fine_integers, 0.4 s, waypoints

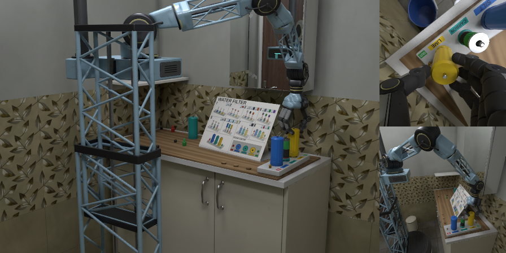R 693 -409 1033, 0 0 -100, -73 68 1, 49, tips 0 -34 175, 30 25 176, 0 39 178, -30 25 176. Base. Camera -1356 -1179 1493, 81 54 -20, 56 -83 0
69345,-40933,103299,12502,-28799,-73,4918,0,-3355,17515,3034,2500,17623,0,3893,17839,-3034,2507,17629,0,0,0

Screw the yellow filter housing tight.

69031,-41078,103255,927,-31362,-94,3415,0,-1732,17082,3034,2209,17532,0,2047,17446,-3034,2195,17548,-2,0,1
